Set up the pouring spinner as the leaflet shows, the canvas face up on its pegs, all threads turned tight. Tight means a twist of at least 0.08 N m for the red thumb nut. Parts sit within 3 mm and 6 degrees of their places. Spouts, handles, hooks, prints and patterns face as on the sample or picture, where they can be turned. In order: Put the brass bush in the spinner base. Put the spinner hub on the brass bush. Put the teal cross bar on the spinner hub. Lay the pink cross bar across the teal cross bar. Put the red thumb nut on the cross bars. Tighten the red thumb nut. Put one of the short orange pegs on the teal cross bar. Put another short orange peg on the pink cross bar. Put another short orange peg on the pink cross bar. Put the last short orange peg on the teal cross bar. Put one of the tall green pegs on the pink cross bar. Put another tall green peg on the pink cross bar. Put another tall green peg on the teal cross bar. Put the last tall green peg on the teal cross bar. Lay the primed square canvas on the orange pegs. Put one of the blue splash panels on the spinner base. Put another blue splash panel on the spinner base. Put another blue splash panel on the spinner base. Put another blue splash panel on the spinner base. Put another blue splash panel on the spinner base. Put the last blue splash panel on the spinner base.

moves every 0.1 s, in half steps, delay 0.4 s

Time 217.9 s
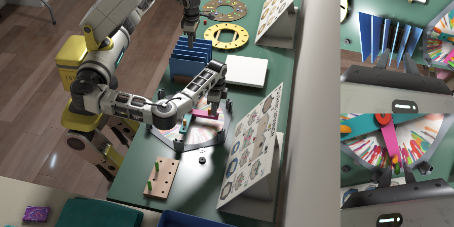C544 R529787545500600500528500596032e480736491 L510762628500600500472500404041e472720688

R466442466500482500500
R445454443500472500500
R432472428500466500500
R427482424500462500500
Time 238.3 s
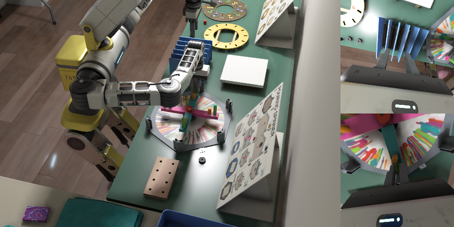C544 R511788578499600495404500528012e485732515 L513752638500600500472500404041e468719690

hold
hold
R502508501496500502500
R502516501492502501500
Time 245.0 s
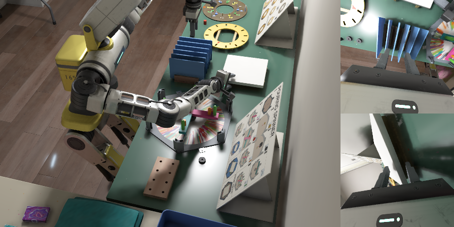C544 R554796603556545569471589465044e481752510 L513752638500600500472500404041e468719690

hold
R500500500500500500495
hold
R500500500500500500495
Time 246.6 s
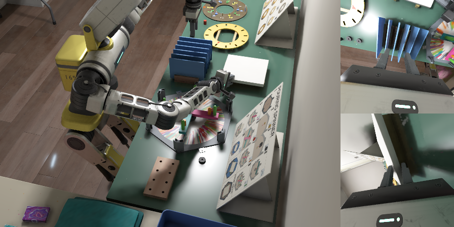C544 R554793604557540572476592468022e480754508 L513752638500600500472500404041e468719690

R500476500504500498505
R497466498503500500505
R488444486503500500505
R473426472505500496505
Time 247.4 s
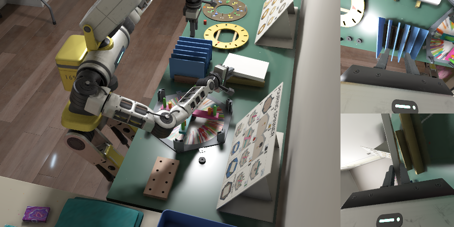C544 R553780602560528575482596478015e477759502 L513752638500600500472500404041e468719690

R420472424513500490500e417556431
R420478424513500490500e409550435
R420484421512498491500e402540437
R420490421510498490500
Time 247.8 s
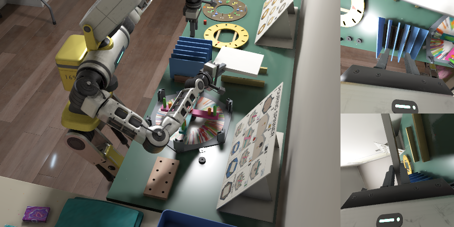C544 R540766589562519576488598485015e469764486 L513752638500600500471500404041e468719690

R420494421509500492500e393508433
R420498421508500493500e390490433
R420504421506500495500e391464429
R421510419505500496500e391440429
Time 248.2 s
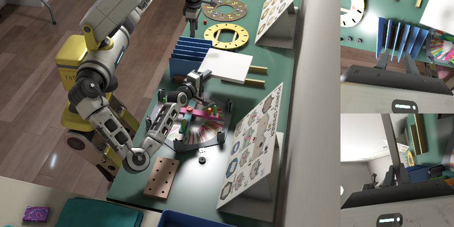C544 R524761572563508578494600494015e451774471 L513752638500600500472500404041e468719690

R420516421
R423524423
R434536435
R450542450
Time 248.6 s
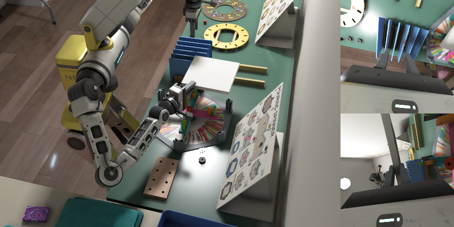C544 R507760555563502578499600498015e428771456 L513752638500600500472500404041e468719690

R473542472
R491536488501500498505
R498524499
R500512500
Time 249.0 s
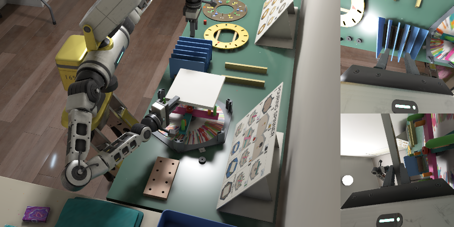C544 R491765539563501578499600499015e406754445 L513752638500600500472500404041e468719690

hold
hold
hold
hold
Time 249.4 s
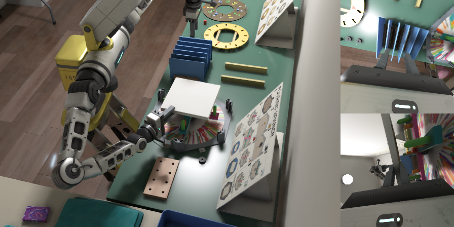C544 R487773536563500578500600500015e403752445 L513752638500600500472500404041e468719690

hold
R498506499501496498500
R494514498501494498500
R494520498501492498500
R494526498501492498500
R498526499e513502500
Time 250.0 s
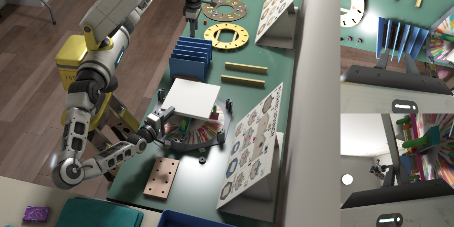C544 R487773536563500578500600500015e403752445 L513752638500600500471500404041e468719690

R500524500e510504500
R500520500
R500516500
R500508500
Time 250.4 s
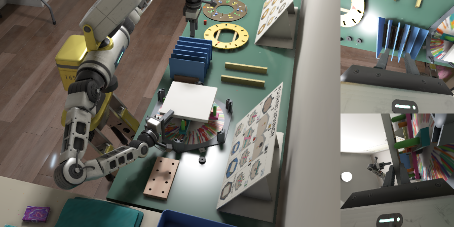C544 R486778535558500582500600500015e405751445 L513752638500600500471500404041e468719690

R500502500
hold
hold
R500500500500500500515 L496496495
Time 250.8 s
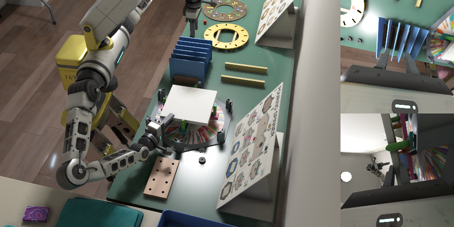C544 R486782535558500581500600500015e406753445 L513752638500600500471500404041e468719690

R498500499 L489494484
R493500490 L477510465
R485496473 L464532448500500500474
R475486451 L456550436
R467476432 L453558434
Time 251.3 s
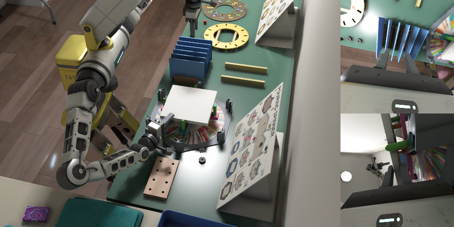C544 R486782535558500581501600500030e406753445 L513752638500600500472500404041e468719690

R465464418 L459556441
R465458410 L468548456
R466458413 L479536471497502500500
R468464423 L488524483
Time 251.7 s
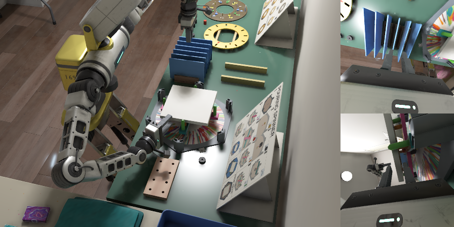C544 R483781529558500581501600500030e403746443 L506758627500600501472501404015e471718688

R475476443 L496514492
R482490464
R491498483 L502502501
hold
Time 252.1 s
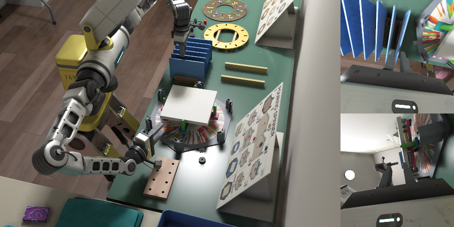C544 R475773511558500581500600500030e394726443 L499768618500600500471500404015e476719685

hold
L500500500
hold
hold
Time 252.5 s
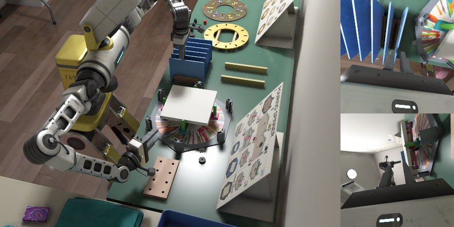C544 R471770502558500581500600500030e392717444 L499770617500600500471500404015e476719685

L500508500
L500516500
L500528500500498500500
L500536500e501504498
L500534500
L500522500
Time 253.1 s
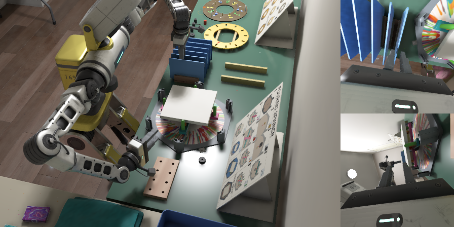C544 R471770502558500581500600500030e392718444 L499770617500600500471500404015e476719685

L500510500
hold
hold
L500500500500500500485
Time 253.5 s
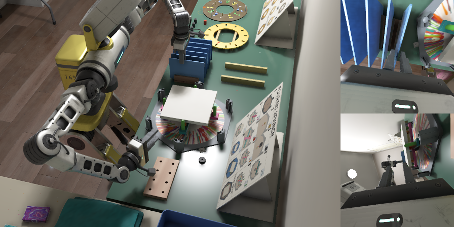C544 R471770502558500581500600500030e392718444 L499777617500600500472500404015e476720685

hold
hold
hold
L500494500
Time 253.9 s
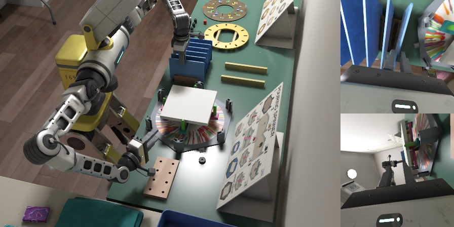C544 R471770502558500581500600500030e392718444 L499778617500600500472500404015e476721685

L500482500
L500456500
L500430497
L501416483501498498500
L504414458501494498500
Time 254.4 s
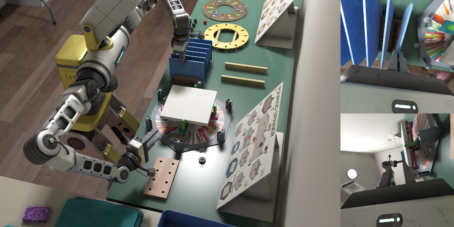C544 R471770502558500581500600500030e392718444 L499778617500600500471500404003e476721685

L507426432500490500500e549440442
L507444412500488500500e555436424
L508460400500486500500e557442413
L509468396500484500500e552450406
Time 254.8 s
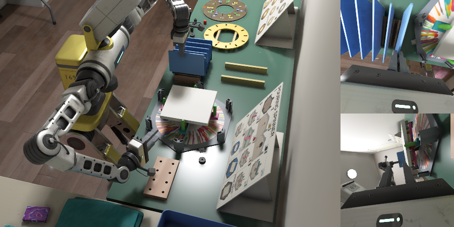C544 R471770503558500581501600500030e392718444 L499765615500600500472500404003e477717684

L510474394498484499500e544458403
L510482392498486499500e538466401
L510486392498486499500e531470397
L510490392500484500500e525476395
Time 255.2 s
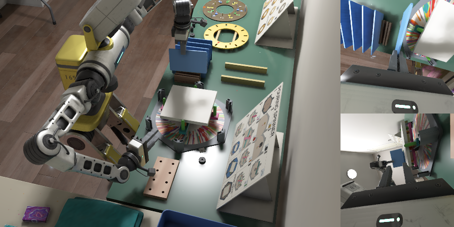C544 R471770502558500581500600500030e392718444 L500753598500600501480501402003e489704669

L509492393500484500500e517482395
L510496392498484499500e510490394
L510500392498484499500e505496395
L510504392498484499500e497500395
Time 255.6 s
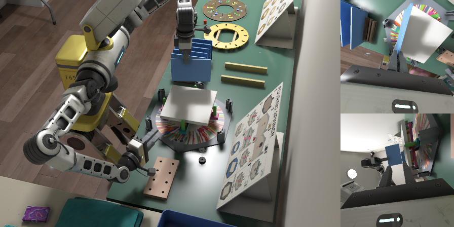C544 R471770502558500581500600500030e392718444 L502748575500600501492501400003e497696647

L511506393498484499500e492506396
L511510393498484499500e486514393
L510516394500486500500e479520393
L511522397500486500500e471528393
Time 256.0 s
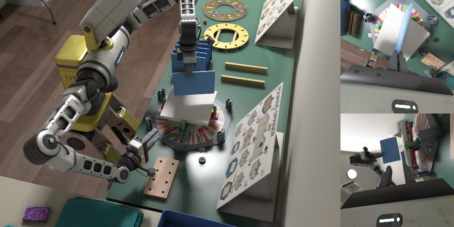C544 R471770502558500581500600500030e392718444 L504747552500600501504501400003e500693624

L510530407498486499500
L510538427498490499500
L507540455498494499500
L506536482
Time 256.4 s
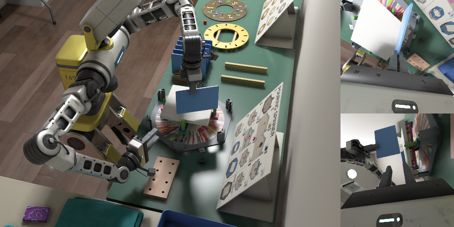C544 R471770502558500581500600500030e392718444 L506749529499600501515501401003e497696600

L504524498
L502514501
hold
hold
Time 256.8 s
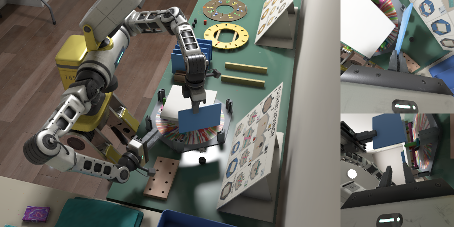C544 R471770502558500581500600500030e392718444 L507757513499600500523500403003e492704583

hold
hold
L500510503
L500520503501500498500
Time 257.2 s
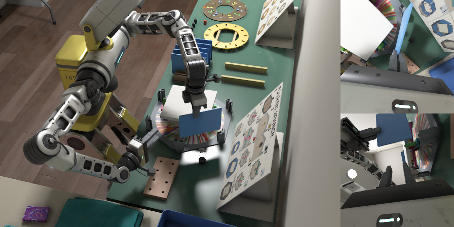C544 R471770502558500581500600500030e392718444 L508761513500600500523500403003e492706583

L500526500
L498526499
L499524502
L502518501
hold
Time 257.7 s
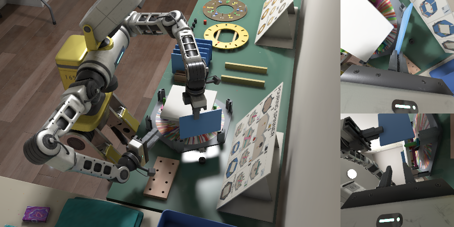C544 R471770502558500581500600500030e392718444 L508763513500600500523500403003e493707583

L500502500
hold
hold
R493498490 L499508502e498496499
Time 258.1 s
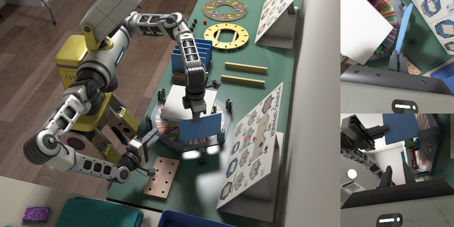C544 R471770502558500581500600500030e392718444 L508768513500600500523500403003e494709584

R484496475 L499520502
R475486451 L502536501
R468474430 L502546501
R465464418 L502540501
R464458412 L500524500
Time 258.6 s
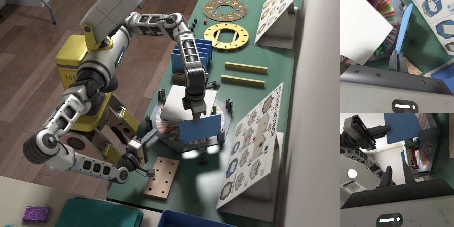C544 R470770501558499581500600500030e391717445 L508769513500600500523500403003e494709583

R466458413 L500512500
R468464423 L500504500500500500513
R475478443
R482490464 L499500502
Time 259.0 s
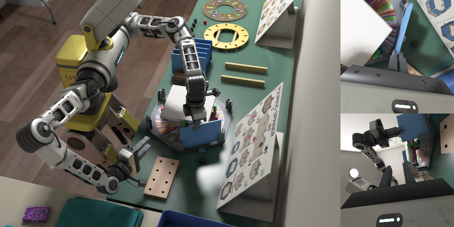C544 R464764486558500581500600500030e389708448 L508778513500600500523500403003e495713583

R491498483 L500490500
L499472502
L498446509
L499428522500502500500e500454523
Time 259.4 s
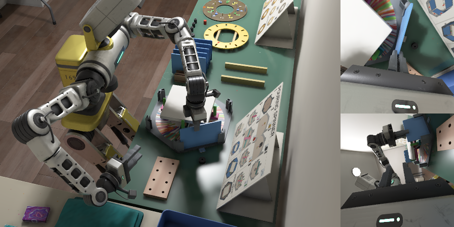C544 R458757471558500581500600500030e387702450 L508778513500600500523500403003e495714583

L498428552500506500500e512442554
L496438580500512500500
L495454599500514500500
L493470605502514501500
